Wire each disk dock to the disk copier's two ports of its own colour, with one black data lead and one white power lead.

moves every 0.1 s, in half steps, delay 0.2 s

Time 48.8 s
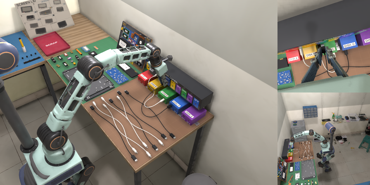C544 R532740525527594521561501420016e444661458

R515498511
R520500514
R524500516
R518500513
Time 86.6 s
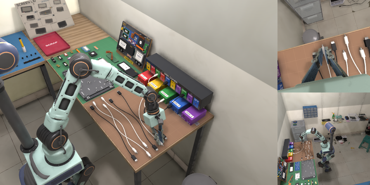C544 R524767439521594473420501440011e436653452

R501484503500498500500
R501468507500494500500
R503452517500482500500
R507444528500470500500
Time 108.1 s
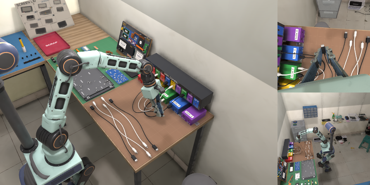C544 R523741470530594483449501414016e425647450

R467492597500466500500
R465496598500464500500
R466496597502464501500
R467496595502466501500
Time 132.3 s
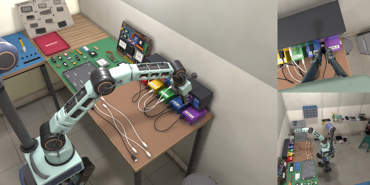C544 R560740487527594521561500421016e459666440

hold
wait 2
R499498497
hold
hold
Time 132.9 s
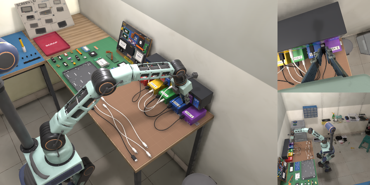C544 R561740488528594521560500420016e460667441

hold
R504502502
R505502504
R508502506
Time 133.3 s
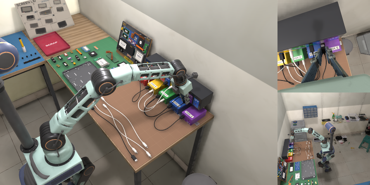C544 R561740488528594521560500420016e460667441

R511498510
R513500510
R515500511
R520500514
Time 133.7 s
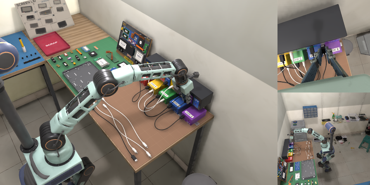C544 R562740489527594521560500420016e461669442

R524500516
R520500514
hold
hold
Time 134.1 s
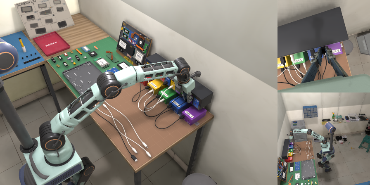C544 R564740490525595520560501420016e465674444

R507500503
R499500497
R497500496
R499500497501500498500
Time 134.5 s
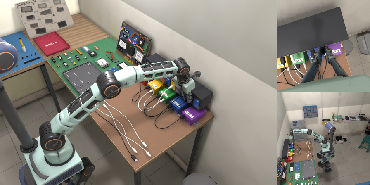C544 R564740490526594521560500420016e464673443

hold
hold
R501500498500500500511
hold
hold
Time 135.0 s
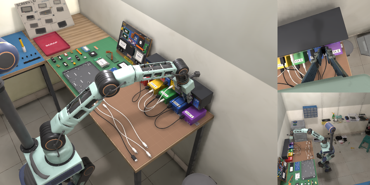C544 R564740490528594521560500420016e463671443

hold
hold
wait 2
R496486498500498500500
R488472497500496500495
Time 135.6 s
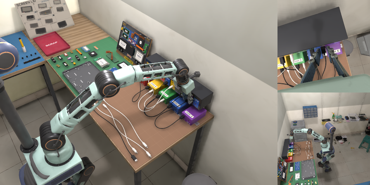C544 R564740490528594521560500420027e463671442

R470460497500486500500
R449462500500476500500
R426478512500470500500
R408498523499466502500
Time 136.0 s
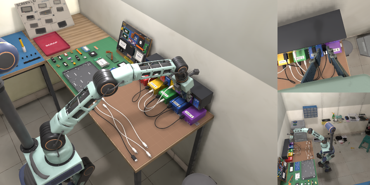C544 R559734490526594523566500425022e458664440

R399508528499466502500
R401508527499466502500
R400508526499466502500
R400508526499466502500
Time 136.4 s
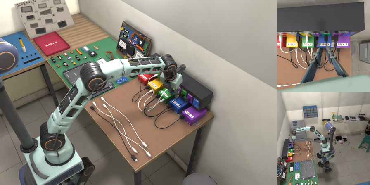C544 R542733493521594528581500441022e449655436

R402508525499466502500
R402508525501466503500
R401510527501466503500
R400512526500466500500
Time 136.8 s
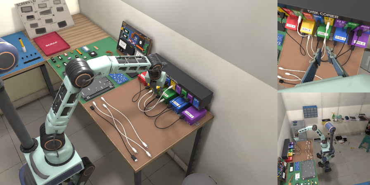C544 R518735500512594533594499466022e436646432

R401516527500466500500
R402520525499466502500
R405522524499466502500
R404524526499466502500
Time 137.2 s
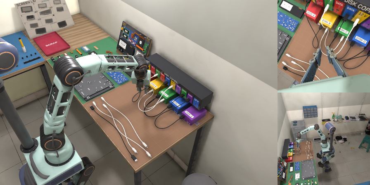C544 R496738506504594535600499491022e428642430

R402524525499466502500
R405524524499466502500
R405524524500466500500
R405526524500466500500
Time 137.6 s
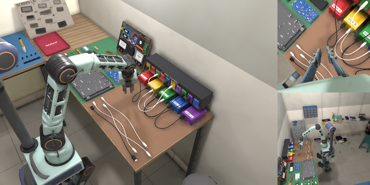C544 R475743511495594534599499517022e423641430

R405526524499466502500
R404528526499466502500
R410534522502468501500
R423540517502470501500
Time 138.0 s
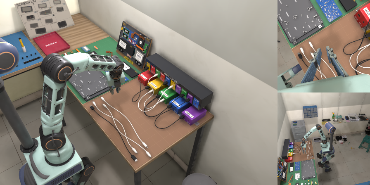C544 R457748516487594532592499539022e420640431

R446536512499476502500
R470528508499484502500
R488516501
hold
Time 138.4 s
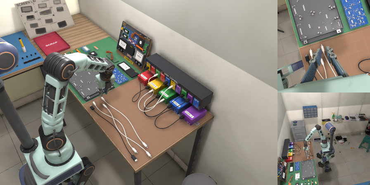C544 R439757520480594528581500559022e423642435

hold
hold
R500508500
R500520500
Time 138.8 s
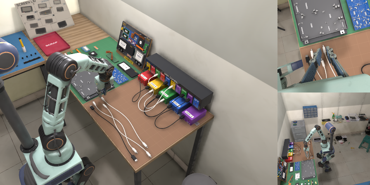C544 R439758520479594528580500560022e423642435

R500530500
R500532500
R501530498
R499524497
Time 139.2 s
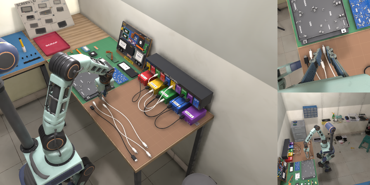C544 R438763520479594528580500560022e425643437

R498514499
R500504500
hold
R500502500500500500490
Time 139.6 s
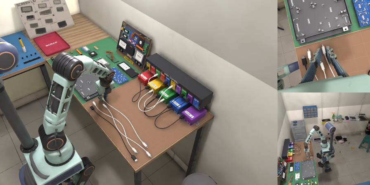C544 R438767520479594528580500560022e428644438

R500502500500500500490
R500502500500500500490
R500500500500500500487
hold
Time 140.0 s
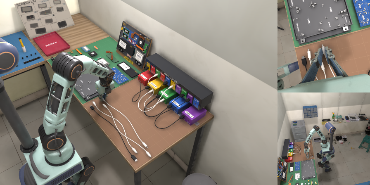C544 R438767520479594528580500560011e428644438

hold
hold
hold
hold
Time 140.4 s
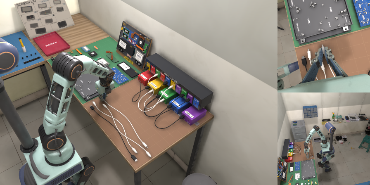C544 R438767520479594528580500560010e428644438

hold
R503486499500502500500
R508468497500504500500
R522446491500514500500
R540432481500524500500
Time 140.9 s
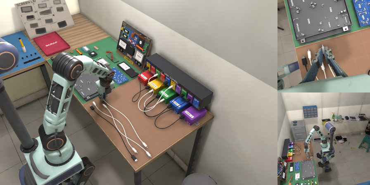C544 R439765520480594528580500559010e426643437

R561438465500528500500
R576456456500530500500
R586472450499532502500
R587482446499532502500
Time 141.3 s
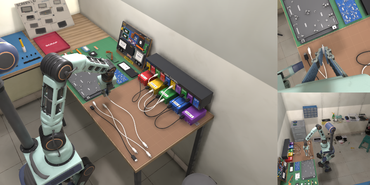C544 R447753515484594531588499547010e419640431

R590486445498530499500
R587486446498530499500
R587486446498530499500
R587486446501530498500
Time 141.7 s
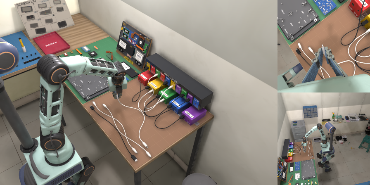C544 R468748502492594534597500522010e418639426

R587486446501530498500
R588484444498530499500
R587486446498530499500
R587486446500532500500
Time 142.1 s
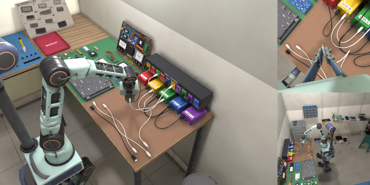C544 R487744490500594535600500499010e421640424

R586486448500530500500
R587484446501530498500
R587486446499530497500
R588484444498532499500
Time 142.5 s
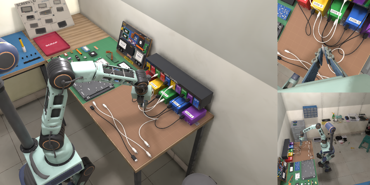C544 R504741480507594534598501479010e426641423

R586486448500530500500
R590486445501532498500
R588498444501532498500
R583516451499532497500
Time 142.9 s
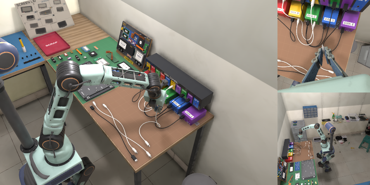C544 R523738468514594532591501458010e434644422

R577540463499530497500
R568556483500528500500
R557560507501526498500
R549558523499522497500
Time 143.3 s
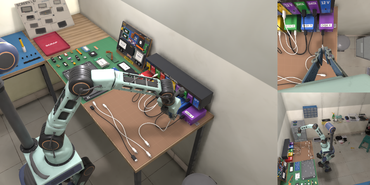C544 R542741457521594527578500438010e444650422

R544556534499520497500
R541552535501518498500
R536538528501514498500
R526520521500508500500
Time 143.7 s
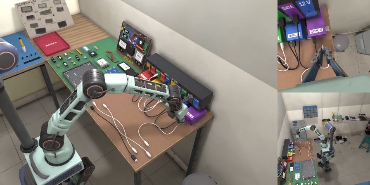C544 R554756461526594523565500424010e457660429

R515508511
hold
R500500500501500498500
hold
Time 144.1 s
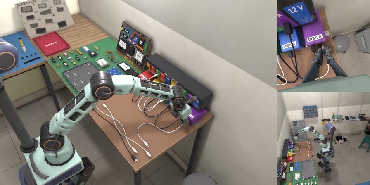C544 R559760465527594521560501420010e460663432

hold
hold
hold
R503498504
